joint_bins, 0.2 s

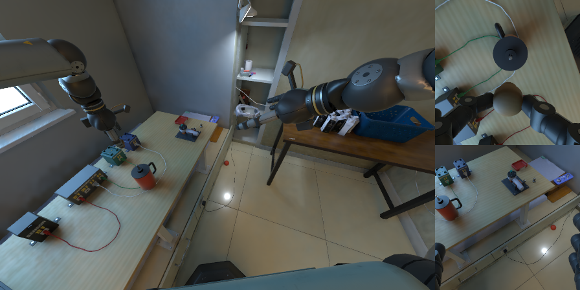R joints 117 72 -76 142 -68 3 -135, 480 -169 498, 64 44 -63, 57 -82 0, 126, tips 0 -75 145, 23 74 147, 0 74 147, -23 74 147. L joints 125 40 -128 83 -79 27 160, 595 343 335, 1 0 -100, -84 -54 -1, 24, tips 0 22 144, 23 -87 142, 0 -20 146, -23 -78 145. Torso joints 792. Base. Camera 136 -9 741, 70 -7 -71, -10 -99 0

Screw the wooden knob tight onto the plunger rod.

128 128 128 127 128 128 128 255 128 128 128 128 128 128 128 128 128 128 128 128 119 130 130 130 135 121 132 19 128 128 128 128 128 128 128 128 128 128 128 128 128 128 128 128
